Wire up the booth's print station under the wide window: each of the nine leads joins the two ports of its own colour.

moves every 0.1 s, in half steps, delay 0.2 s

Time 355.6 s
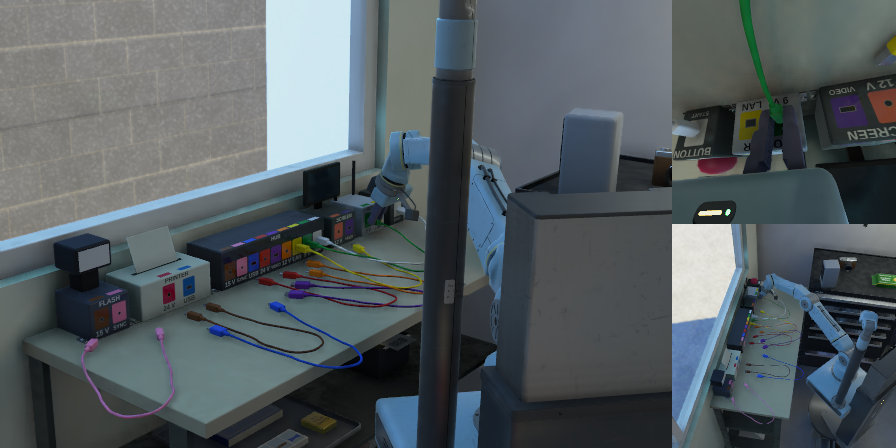C517 R520651756466589529438501422011e560598664

hold
R501500497500500500510
R499500496500500500505
hold
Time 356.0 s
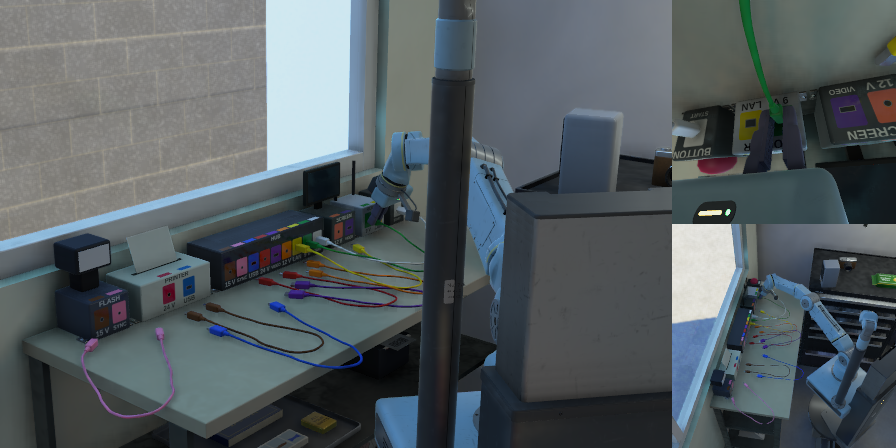C517 R520651756464589529438501422011e561597664

hold
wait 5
R501500502
hold
hold
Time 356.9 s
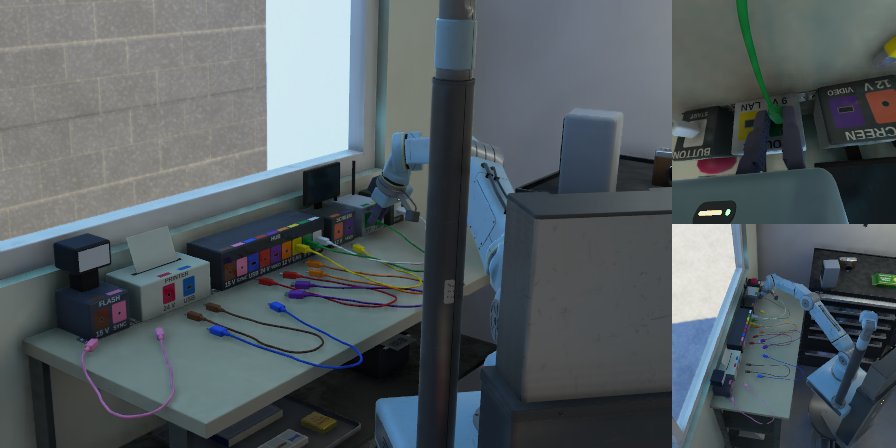C517 R520651756464589529438501422016e562597664

hold
R502482499503500501500
R503464497503500503500
R502466489503502503500
R498486477501506502506
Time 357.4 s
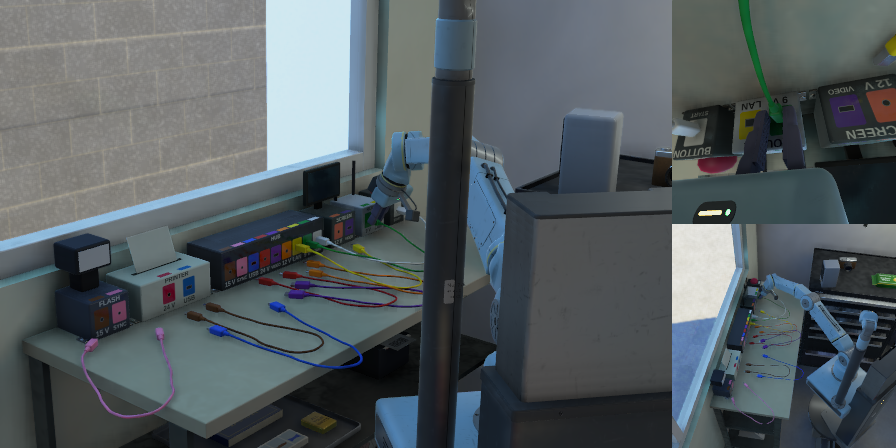C517 R520650756464588530438501422016e562596663

R489496461501512504500
R487496449504516505500
R486498441504520505500
R482500432506524504500
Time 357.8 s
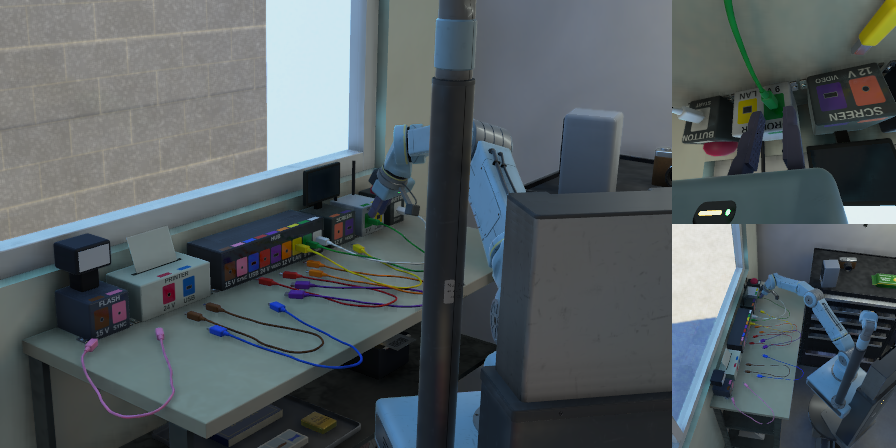C517 R519645751464587533434501425022e565585659

R478502423506526504500
R478506423504526505500
R482512427504524505500
R484512444503516503500
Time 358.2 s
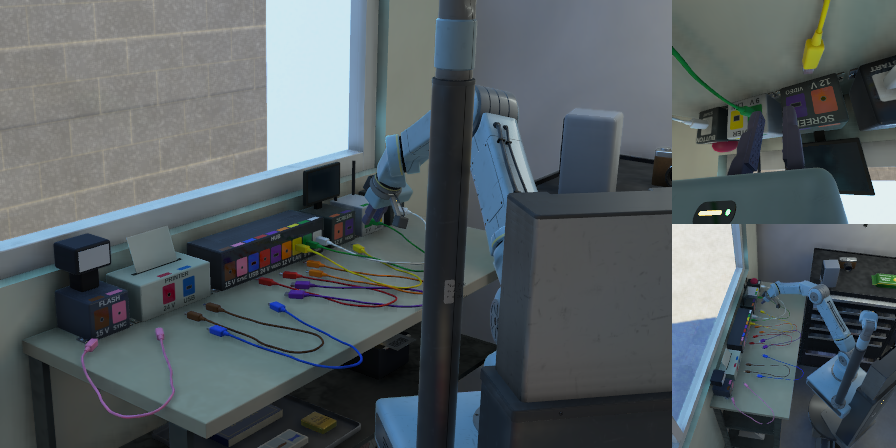C517 R515645737467584543422501437022e563568648

R490510463501508502500
R496508484501504502500
hold
hold
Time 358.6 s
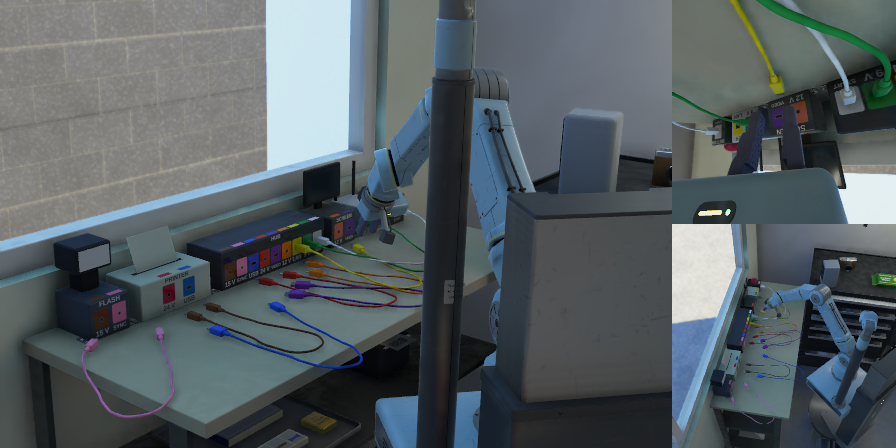C517 R512648724470582549415500448022e557560639

hold
hold
R495510509499500498500
R490524519
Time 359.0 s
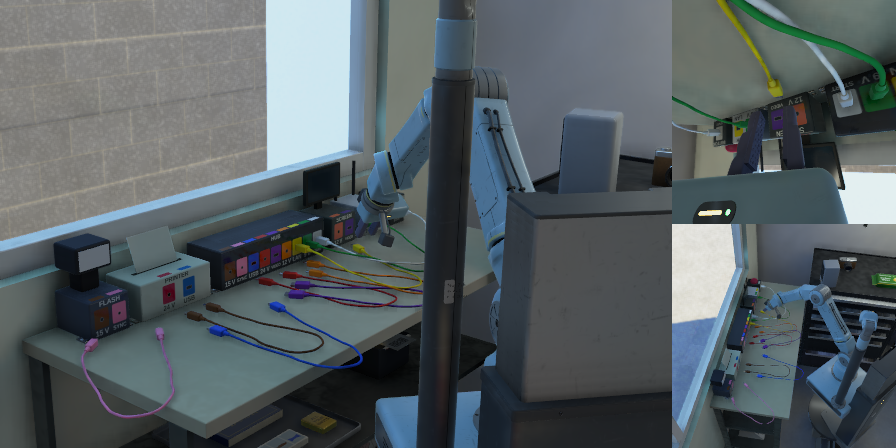C517 R512648724470582549414500449022e557559639

R489538517497502499500
R495544509
R496536501
R500522500
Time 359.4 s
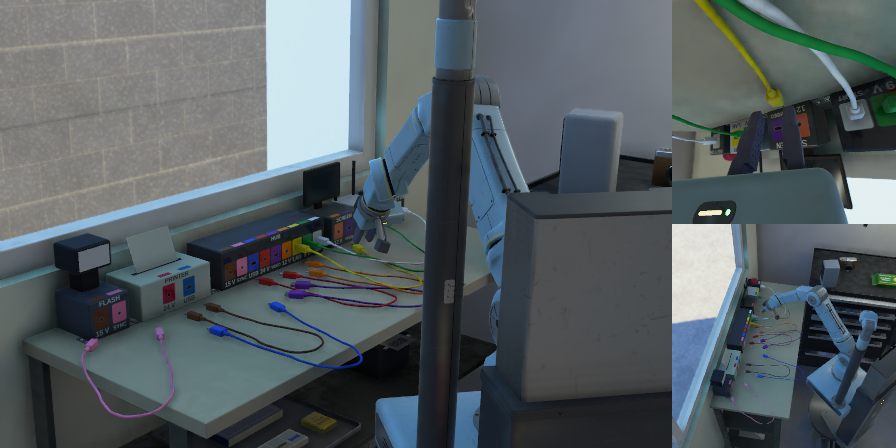C517 R511654727472583549414500449022e554563642

R502510499
hold
hold
hold
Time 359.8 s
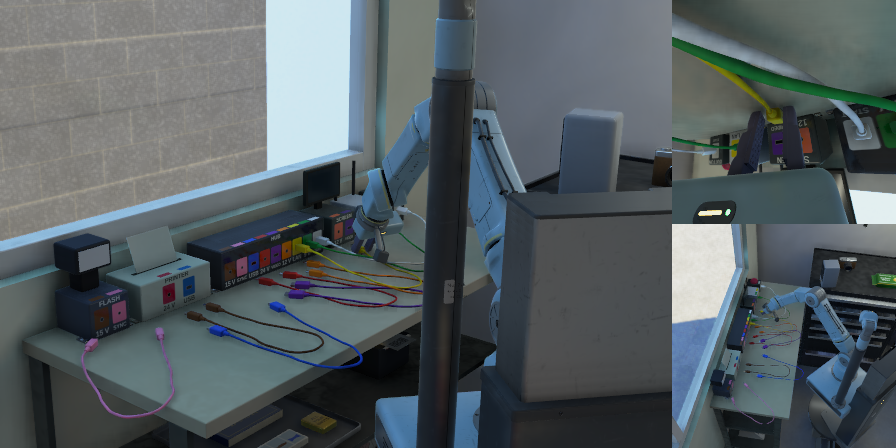C517 R511658727472583549414500450022e553566644

R501500502500500500478
R503500501
R503500501
hold
hold
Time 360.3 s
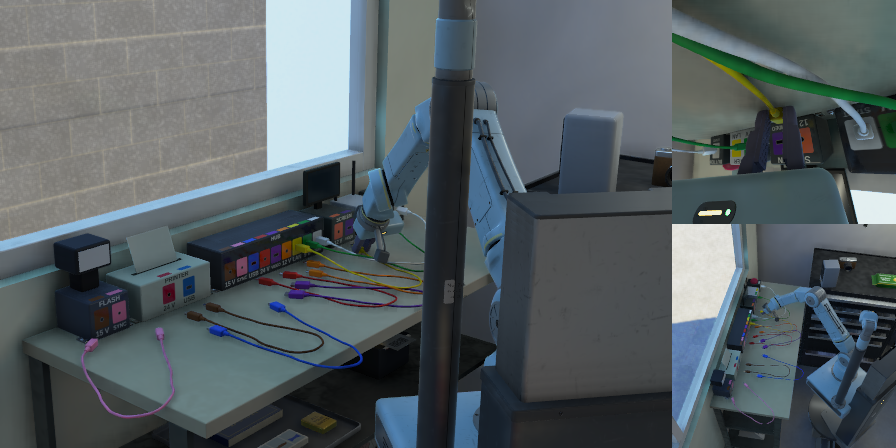C517 R511658727472583549414500450015e553566644

hold
R501486497500498500500
R503470497500494500500
R508454499503490501500
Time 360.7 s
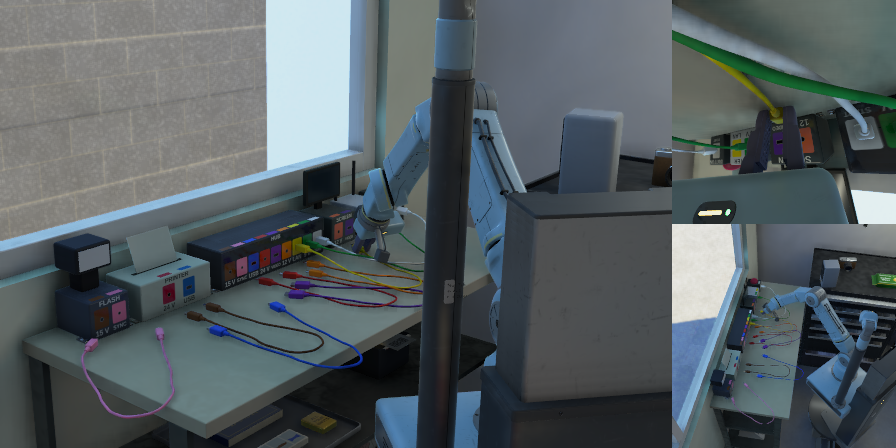C517 R511658727472583548414500449014e554566644

R514450509501488502500
R530462538500484500500
R544484564500482500500
R553498580501480502500
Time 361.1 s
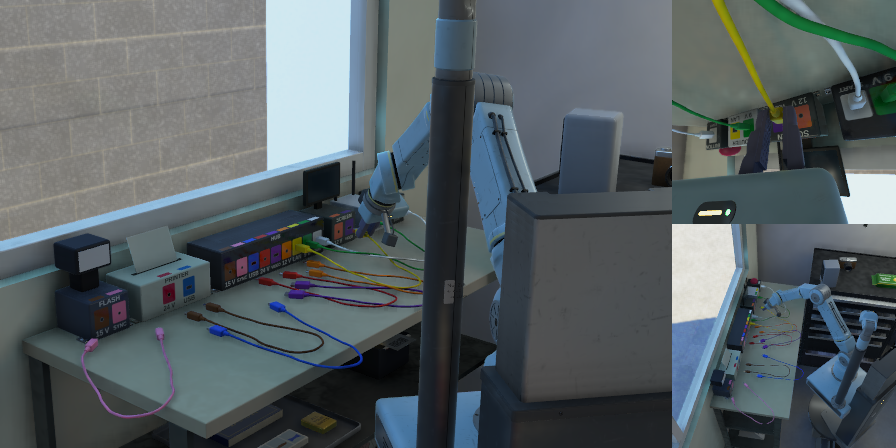C517 R513648728467582547418500443014e560563643

R553498585501480502500
R553500585500480500500
R550500579500480500500
R540506564501482502500
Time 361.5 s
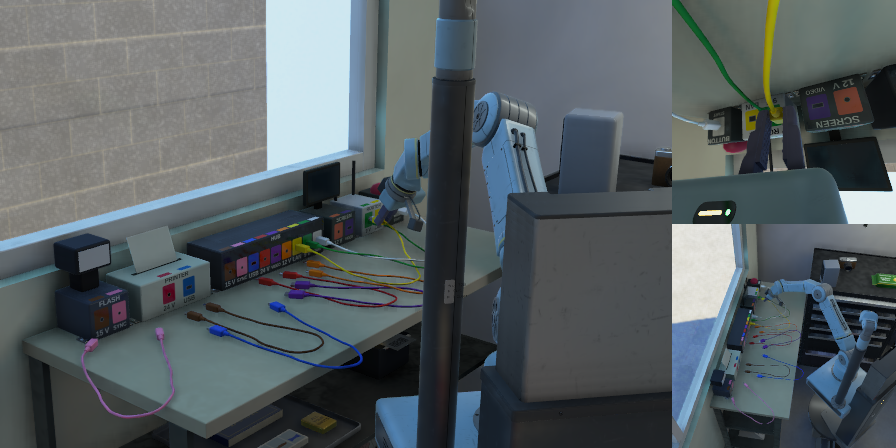C517 R524647746461582541428500431014e573574653

R526516545503486501500
R512520525502490499500
R502516510500494500500
R495510504
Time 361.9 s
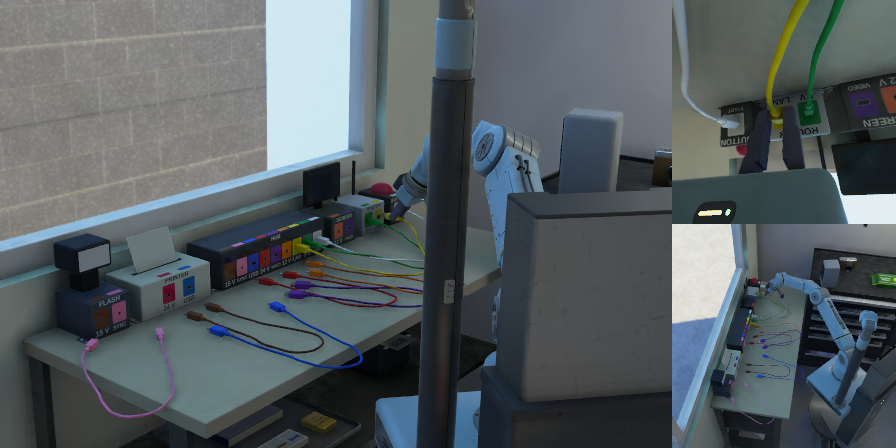C517 R532649758455582537437500422014e577591662

R494504502
R494500502
R498500501
hold
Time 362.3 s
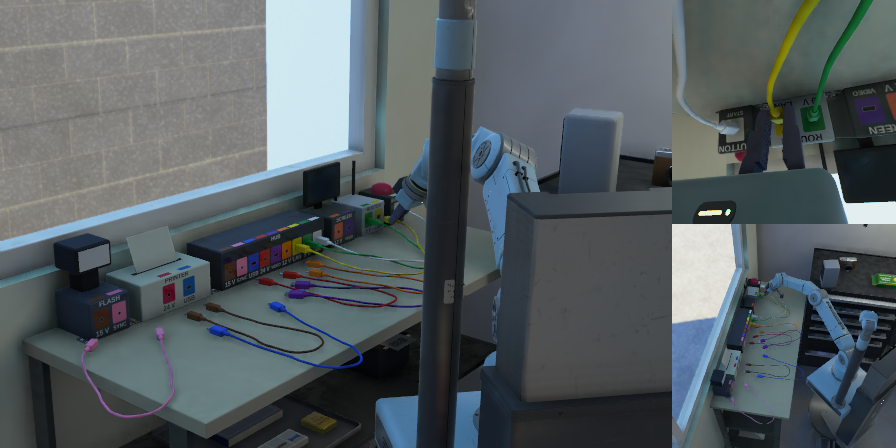C517 R532651759455582535438500421014e576595664

hold
hold
R498500501
R497500503
R493500505
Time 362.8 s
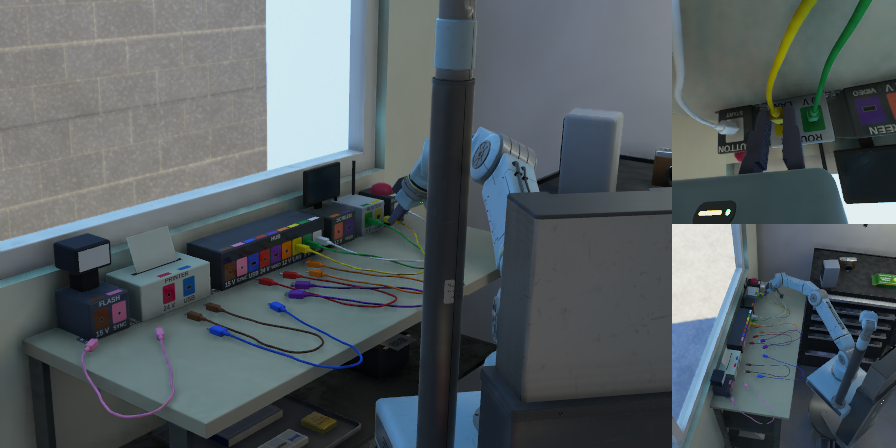C517 R531651759455582536438500421014e576595664

R492500507
R492500507502500499500
R493500505
R491500506
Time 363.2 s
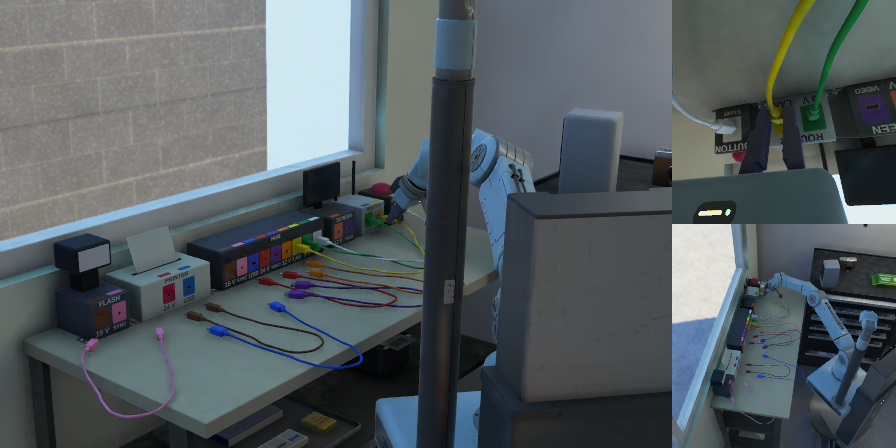C517 R530651761455582536438500421014e575597665

R490500506
R488502507
R485502506
R485502506
